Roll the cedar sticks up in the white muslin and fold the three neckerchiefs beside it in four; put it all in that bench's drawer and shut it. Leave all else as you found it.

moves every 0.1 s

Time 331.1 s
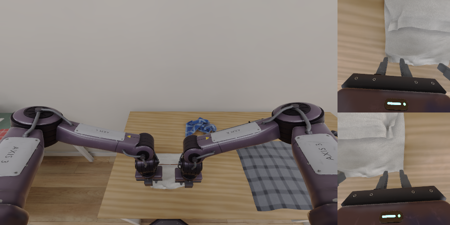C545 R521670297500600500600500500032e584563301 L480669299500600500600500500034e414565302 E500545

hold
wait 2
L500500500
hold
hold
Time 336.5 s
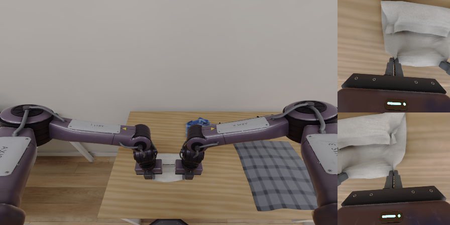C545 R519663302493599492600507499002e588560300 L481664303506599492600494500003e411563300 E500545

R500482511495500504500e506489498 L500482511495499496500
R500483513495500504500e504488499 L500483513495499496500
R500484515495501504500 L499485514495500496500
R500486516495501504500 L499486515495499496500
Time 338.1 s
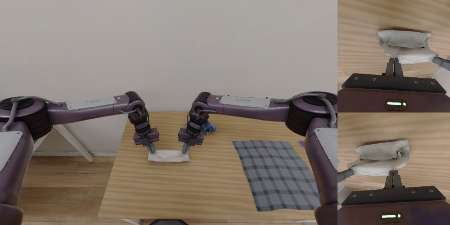C545 R520650326475592470597523492002e588554300 L481650326525592470597476507003e412557301 E500545

hold
L500500499
hold
L500501498
hold
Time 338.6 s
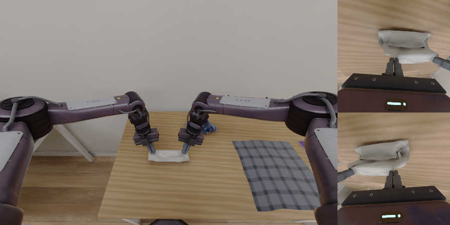C545 R520650326475592470597523492002e588554300 L481650326525592470597476507003e412557301 E500545

hold
hold
R500501503499500501500 L500501503499500500500
R500504508498500501500 L500503508498500500500
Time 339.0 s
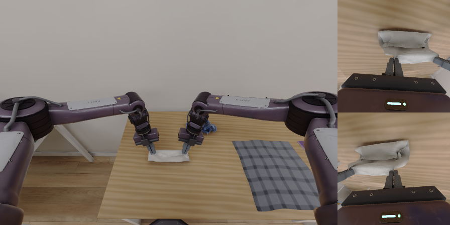C545 R520650327475592470597524492002e587554301 L481650327525592470597476508003e413557302 E500545

R501506512497500500500 L500505512497500500500
R500506514497500500500 L500507514496500500500
R500506515497500500500 L499507514496500500500
R500507515497500500500 L499507514497499499500
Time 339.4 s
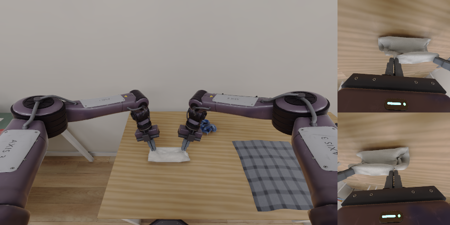C545 R520653333474590465597524491002e579556303 L481653333525590464597477509003e421559304 E500545

R500508513497500500500 L499508513497499499500
R500509512496500500500 L500509513497500500500
R501511512496501500500 L500510512497500501500
R501512511497501500500 L500512510497500500500
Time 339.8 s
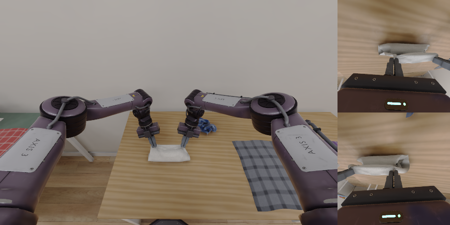C545 R520657340474588459597524489002e567560306 L481658340525588460597477511003e433562307 E500545

R501514509497500500500 L500513509497500500500
R500513508498500499500 L500513508497500500500e546514499
R500512506498500499500 L499512506e537515496
R500508504 L499507505499500500500e528514495
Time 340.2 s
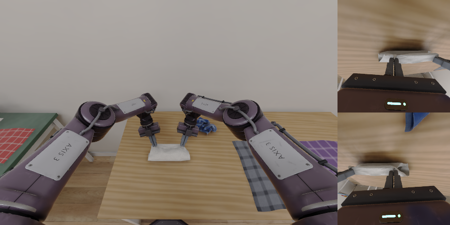C545 R520664344474586455597523487002e551567305 L481664344526586455597477511003e449568306 E500545

R499502501 L500503501
R501500498500500500500
hold
R500499496
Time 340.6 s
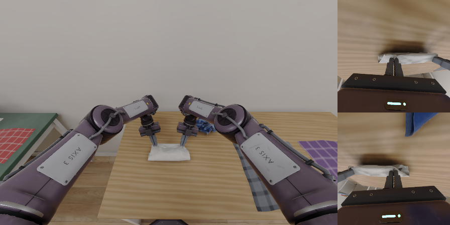C545 R520665345474585455597523488002e548569305 L481665346526585455597477512003e453569305 E500545

hold
hold
R501498496 L499499495
R501498495 L499498494
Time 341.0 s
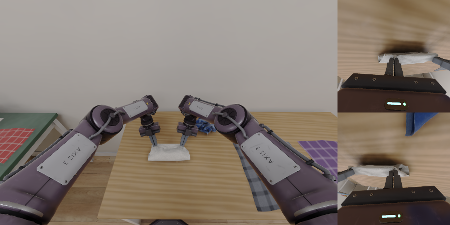C545 R520665345474585455597523488002e548569305 L481665345526585455597477512003e452569305 E500545

R501498495 L499497495
hold
hold
hold
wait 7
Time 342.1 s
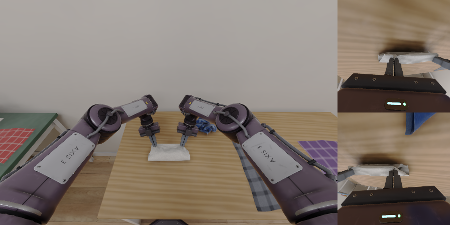C545 R520665345474585455597523488002e549568305 L481665345526585455597477512003e451569306 E500545

R501503499 L499503499
R501507501501500500500 L499507501501500500500
R500508502 L500508502
R501507503 L500507502502500500500
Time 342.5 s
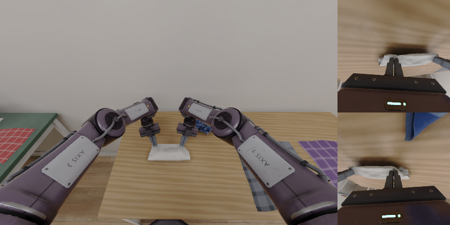C545 R520668347474586455597523488002e546571304 L481668347526586455597477511003e454571305 E500545

R500504500501500500500 L500503500
hold
hold
R501498497
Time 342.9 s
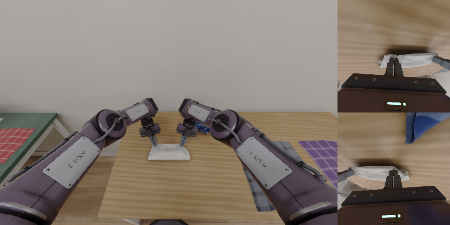C545 R520669347474586456597523488002e545573304 L481669347526586456597477511003e454572304 E500545

hold
hold
L499499497
R502499497501500500510 L499499497500500500510
R503499497501500500507 L497499497500500500506
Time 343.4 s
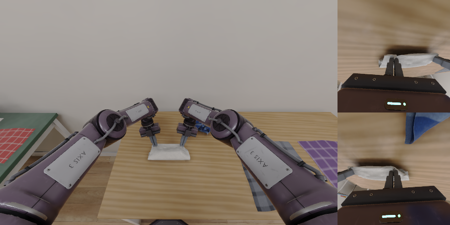C545 R520669347474586456597523488002e546572304 L481669347526586456597477511003e455573304 E500545

R505498497500500500518 L495498497500500500518
R506498496 L493498497
R505498496500500500524 L494498496500500500515
R505499497 L496499496
